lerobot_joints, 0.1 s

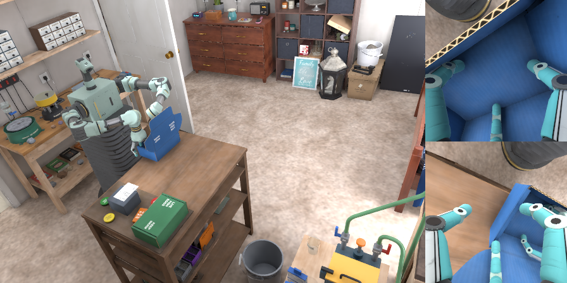R joints 103 30 -100 89 -109 106 120, 527 -146 933, -5 2 -100, 9 100 2, 90, tips 0 -54 147, 47 25 147, -45 25 147. L joints 94 13 -99 84 -115 98 129, 526 17 856, 1 -1 -100, 4 100 -1, 114, tips 0 65 146, 56 -33 146, -56 -31 146. Torso joints 283. Base. Camera 1804 -1106 2053, -49 63 -60, 84 53 -13
{"right_j1.pos": 103.2, "right_j2.pos": 29.6, "right_j3.pos": -99.7, "right_j4.pos": 89.2, "right_j5.pos": -109.3, "right_j6.pos": 106.1, "right_j7.pos": 119.6, "right_grip.pos": 63, "right_thumb_x.pos": 0.0, "right_thumb_y.pos": -54.0, "right_thumb_z.pos": 146.9, "right_index_x.pos": 47.1, "right_index_y.pos": 24.7, "right_index_z.pos": 146.7, "right_middle_x.pos": -45.4, "right_middle_y.pos": 25.4, "right_middle_z.pos": 146.8, "left_j1.pos": 94.3, "left_j2.pos": 13.0, "left_j3.pos": -99.4, "left_j4.pos": 84.3, "left_j5.pos": -114.9, "left_j6.pos": 97.6, "left_j7.pos": 128.7, "left_grip.pos": 80, "left_thumb_x.pos": 0.0, "left_thumb_y.pos": 65.1, "left_thumb_z.pos": 145.9, "left_index_x.pos": 55.9, "left_index_y.pos": -33.5, "left_index_z.pos": 145.7, "left_middle_x.pos": -56.4, "left_middle_y.pos": -31.3, "left_middle_z.pos": 146.3, "t1.pos": 282.6, "forward.pos": 0.0, "left.pos": 0.0, "turn_left.pos": 0.0}

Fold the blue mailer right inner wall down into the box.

{"right_j1.pos": 102.1, "right_j2.pos": 29.9, "right_j3.pos": -100.3, "right_j4.pos": 90.7, "right_j5.pos": -110.5, "right_j6.pos": 104.9, "right_j7.pos": 119.9, "right_grip.pos": 51, "right_thumb_x.pos": 0.0, "right_thumb_y.pos": -54.2, "right_thumb_z.pos": 147.1, "right_index_x.pos": 46.9, "right_index_y.pos": 26.4, "right_index_z.pos": 146.5, "right_middle_x.pos": -34.0, "right_middle_y.pos": 20.3, "right_middle_z.pos": 147.2, "left_j1.pos": 93.3, "left_j2.pos": 13.0, "left_j3.pos": -100.1, "left_j4.pos": 84.6, "left_j5.pos": -115.7, "left_j6.pos": 96.7, "left_j7.pos": 128.9, "left_grip.pos": 80, "left_thumb_x.pos": 0.0, "left_thumb_y.pos": 64.5, "left_thumb_z.pos": 145.9, "left_index_x.pos": 55.9, "left_index_y.pos": -32.2, "left_index_z.pos": 146.4, "left_middle_x.pos": -56.1, "left_middle_y.pos": -32.2, "left_middle_z.pos": 146.9, "t1.pos": 281.9, "forward.pos": -0.1, "left.pos": 0.1, "turn_left.pos": 0.0}
